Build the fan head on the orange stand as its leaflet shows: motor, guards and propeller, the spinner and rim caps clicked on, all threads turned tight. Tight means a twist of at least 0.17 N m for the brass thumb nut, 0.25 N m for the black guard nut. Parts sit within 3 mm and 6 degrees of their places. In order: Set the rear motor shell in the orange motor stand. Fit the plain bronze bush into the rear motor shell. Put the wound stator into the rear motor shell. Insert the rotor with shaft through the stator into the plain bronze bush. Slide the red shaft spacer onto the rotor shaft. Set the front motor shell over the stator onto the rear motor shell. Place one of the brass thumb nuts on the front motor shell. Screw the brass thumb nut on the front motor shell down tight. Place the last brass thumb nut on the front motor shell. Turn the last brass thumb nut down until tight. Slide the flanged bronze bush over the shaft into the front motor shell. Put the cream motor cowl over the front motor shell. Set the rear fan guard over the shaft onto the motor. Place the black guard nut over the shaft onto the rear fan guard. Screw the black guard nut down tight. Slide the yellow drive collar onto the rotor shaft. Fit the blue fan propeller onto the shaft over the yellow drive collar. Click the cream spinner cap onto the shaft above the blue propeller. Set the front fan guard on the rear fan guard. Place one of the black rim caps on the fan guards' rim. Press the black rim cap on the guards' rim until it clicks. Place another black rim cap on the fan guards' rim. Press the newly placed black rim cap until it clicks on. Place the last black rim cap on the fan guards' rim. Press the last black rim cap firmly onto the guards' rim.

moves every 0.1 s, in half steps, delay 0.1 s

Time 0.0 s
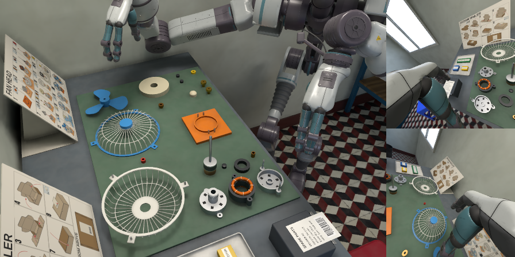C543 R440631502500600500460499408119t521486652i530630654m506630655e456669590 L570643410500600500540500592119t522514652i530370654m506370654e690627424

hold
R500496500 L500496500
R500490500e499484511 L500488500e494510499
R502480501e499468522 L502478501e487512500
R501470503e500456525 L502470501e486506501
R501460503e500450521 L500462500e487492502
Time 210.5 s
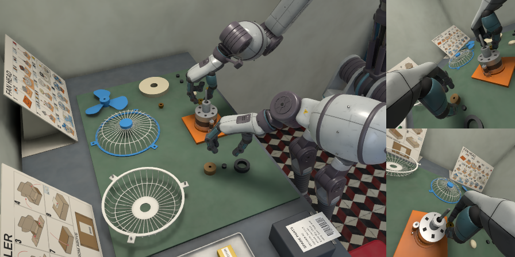C543 R501680493500600498400500498006t520539653i524577654m509554589e575674589 L521683431480598504596521484044t521474653i534410654m509410654e635601346

R499500502502458501500t501499500i500501500
R500500500501434498500t500499500i499502500
R500500500500420500500t500498500i499503500
R499500502498414499500t500499500i499502500m499500502
R499500502496432498500t500503500i500497500
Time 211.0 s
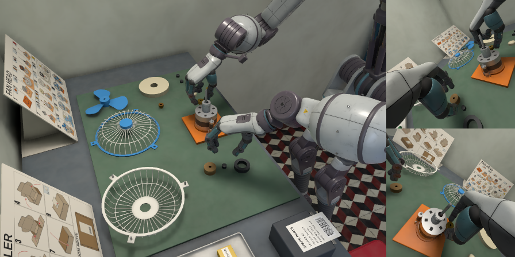C543 R501680493499600501409500458011t521536653i523580654m509554591e570666602 L521683431479598504596521484044t521474653i534410654m509410654e635601346

R499498502495462497500t501504500
R501500498496494498500t501504500
R501498498498518499500t500499500i500499500
R501500498498542499500t501508498i501492498m500500498
R500500500500566500500t502517495i503484495m501499496
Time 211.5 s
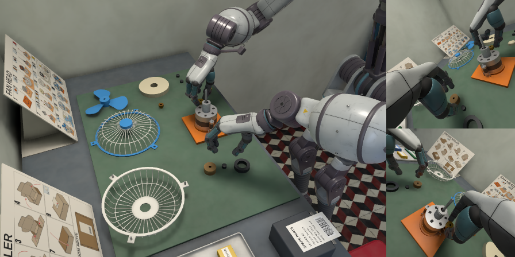C543 R501680493500600500423500436008t521537653i523578655m508554593e567660610 L521683431480598504596521484044t521474653i534410654m509410654e635601346

R500500500500582500500t503525492i504477492e531560412
R501498498502586501500m500500496
R501498498502566501500i503477492m500500496
R501498498504534502500m500500496
Rt505523492m500500496
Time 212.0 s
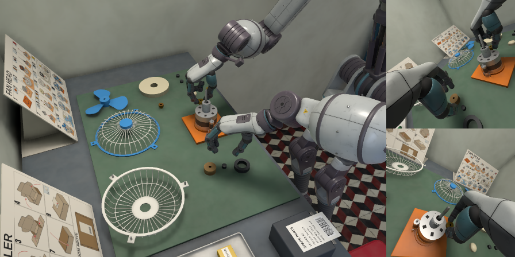C543 R501680493500600498400500493004t519540652i524576654m509554587e575673591 L521683431480598504596521484044t521474653i534410654m509410654e635601346

Rm500500496
Rt505516495i503485495m500500496
Rt504509498i501491497m500500496
Rt502506499i501494499m500500498
R500500500500504500500t500502500i500498500m500500501
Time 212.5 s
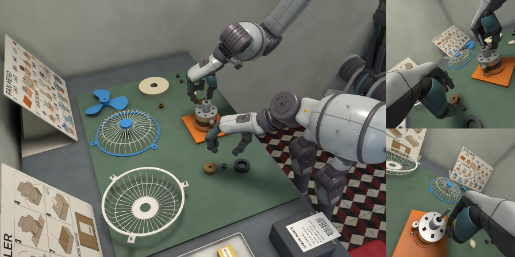C543 R501680493500600500400500497005t520540653i524576655m509554581e575674589 L521683431480598504596521484044t521474653i534410654m509410654e635601346

Rt499500500i500499500m500500502
R500500500500490500500i500500499m500500502
R500500500500470500500t500500499i500500499
R499500502500444500500t500499499i500500499m500500501
R499500502498426499500t500497500i499503500e472446594
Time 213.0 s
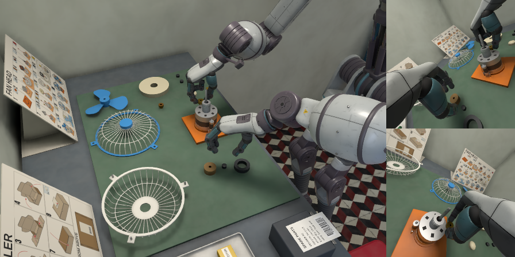C543 R501680493500600500401500490007t520538653i523578655m509554582e574672591 L521683431480598504596521484044t521474653i534410654m509410654e635601346

R499500502498416499500t500496500i499504500
R500500500496422498500t502501500i500499500m500500510
R500500500496446498500t502508499i501492499m500500508
Rt502515497i502485497m500501502
R500500500496506498500t501498501i500502501m500501503
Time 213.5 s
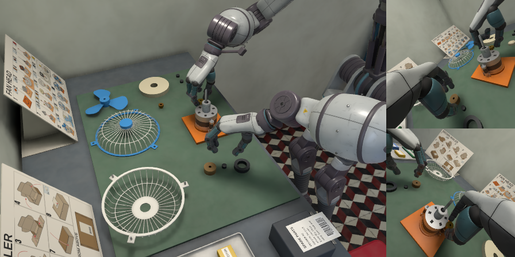C543 R501680493499600501425500434008t521537652i523578654m509553590e565659611 L521683431480598504596521484044t521474653i534410654m509410654e635601346

R501500498498530499500t501506499i501495499m500500501
R501500498500556500500t501514496i502487496m500500499
R500500500500576500500t502520494i503480493m500500496
R500500500500584500500t503521493i503479492m500500496
R501498498502580501500t502516496i502484495
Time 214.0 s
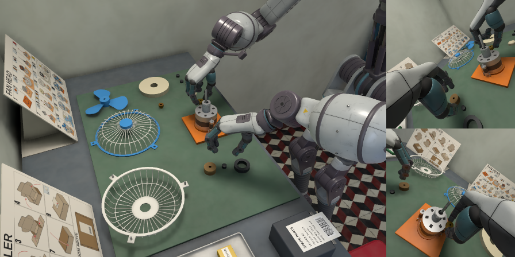C543 R501680493501600499408500461005t520539652i524576654m509554588e571666602 L521683431480598504596521484044t521474653i534410654m509410654e635601346

R501498498504554502500t501504499i501496499m500500501
Rt500499500i500501500m500500503
R500500500504494502500t501499500i500501500
R499500502502470501500t501499500i500501500m500500501e485478542
R499500502500444500500t501499500i500501500
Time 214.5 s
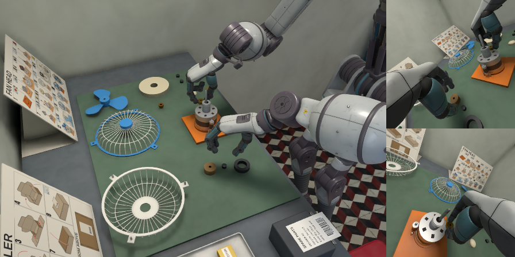C543 R501680493500600499400500496008t520538653i524578655m509554589e575674589 L521683431480598504596521484044t521474653i534410654m509410654e635601346

R498500499500426500500t501497500i500503500
R500500500498418499500t500497500
R500500500496422498500t501501500i500499500m499500504
R499498502496446498500t501504500i500496500
hold
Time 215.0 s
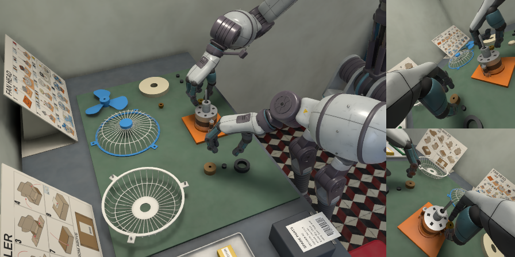C543 R501680493500600501420500440012t521535653i524580655m509554590e567661608 L521683431480598504596521484044t521474653i534410654m509410654e635601346

R500500500496506498500t500499500i500496500
R501500498498530499500t500507498i501492498m500500498
R501500498500556500500t501516496i502485495m501499496
R500500500502574501500t502521494i503481493
R500498500502584501500t503523493i503479492m500500496
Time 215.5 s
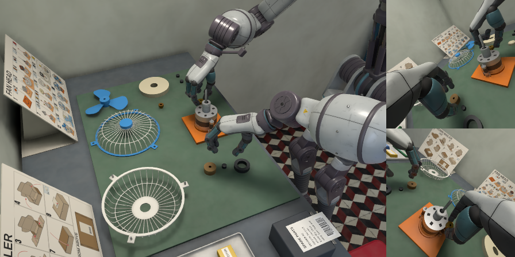C543 R501680493501600499414500448007t521538653i524576655m508554591e569663606 L521683431480598504596521484044t521474653i534410654m509410654e635601346

R500498500502580501500t504523492i504478492m500500496e524550404
R500498500504552502500m500500496
Rm500500496
Rm500500496
Rt503514496i502485495m500500496
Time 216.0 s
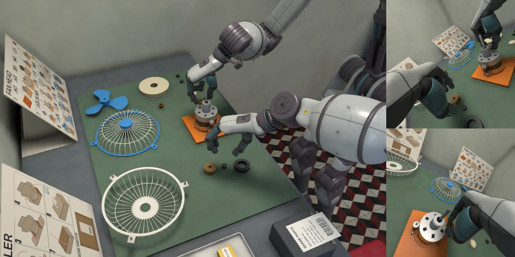C543 R501680492500600499400500497004t521540652i525576654m509554585e574673589 L521683431480598504596521484044t521474653i534410654m509410654e635601346

Rt502508498i501491497m500500498
R499498502500504500500t500503499i500497499m500500501
Rt499500500i499500500m500500503
R499500502500490500500i500501500
R499500502499470502500t500500499
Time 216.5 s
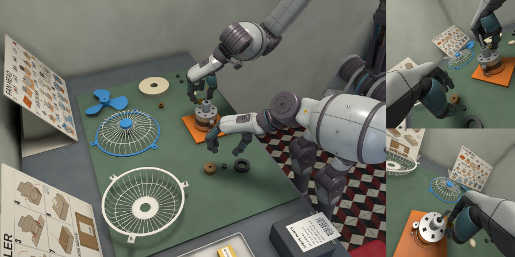C543 R501680493500600500400500499006t521539652i524577655m509554583e574673588 L521683431480598504596521484044t521474653i534410654m509410654e635601346

R499500502500444500500
R499500502500426500500t500498500i500502500
R499500502498416499500
R500500500496422498500t500497501i499499500m500501509
R500498500496446498500i499496500
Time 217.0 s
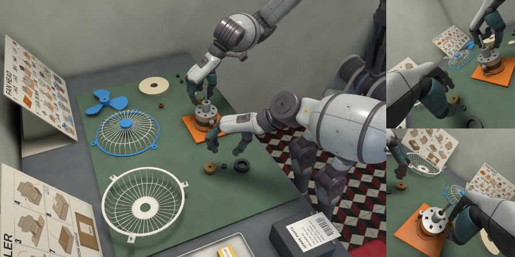C543 R501680493499600501412500452010t521536652i525579655m509554584e569664605 L521683431479598504596521484044t521474653i534410654m509410654e635601346

Re487476529
R500502500496506498500t500505499i500496499m500500501
R501502498496530498500t501515497i502488496m500500496
R503500499498554499500t502524493i503479492
R502500501502574501500t503524493i504478492m500500496
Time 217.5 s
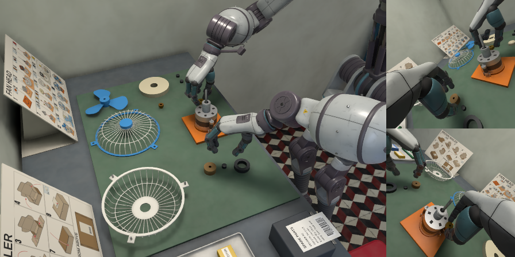C543 R501680493500600499420500439007t521537653i524575654m509554592e567660610 L521683431480598504596521484044t521474653i534410654m509410654e635601346

R500498500502586501500t504523493i504477492m500500496
R501498498502580501500t504516496i503484495m500500498
R501500498504554502500t502505499i500496499m500500501
Rt501499500i499501500m500500503
R500500500504494502500t502499500m500500502
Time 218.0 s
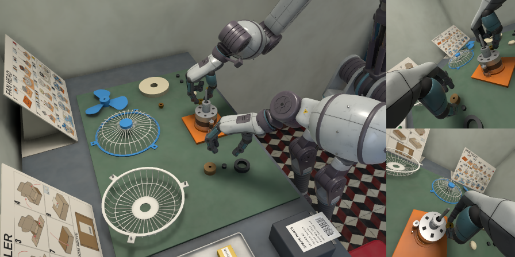C543 R501680493500600498400500497005t517539652i525575654m509554587e575673590 L521683431480598504596521484044t521474653i534410654m509410654e635601346

R499500502502470501500t502499500i500501500
R499500502500444500500t501499500e478462575
R500500500498426499500t501498499i500502499
R500500500498416499500
R500498500498422499500t502504500i500496499m500500503
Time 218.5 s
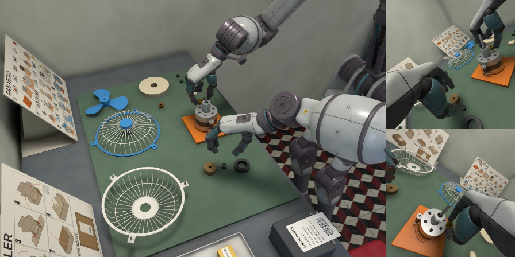C543 R501680493500600501406500465010t519536652i524578655m509554589e570667601 L521683431480598504596521484044t521474653i534410654m509410654e635601346

R499496502496446500500t503514498i502486497m499500500
Rt504523494i504478493m500500496
R500500500496506498500t503524492i504478492m500500496
R501500498498530499500i503478492m500500496
R501500498500554500500m500500496
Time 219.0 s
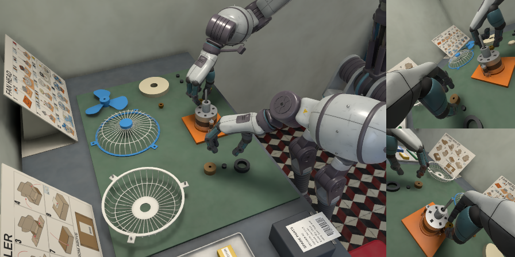C543 R501680493500600500425500434005t521539652i525575654m509554587e566659611 L521683431480598504596521484044t521474653i534410654m509410654e635601346

R500500500500574500500
R498500499502586501500t504522493m500500496e529560402
R500500500502580501500
R500500500504552502500m500500497
hold
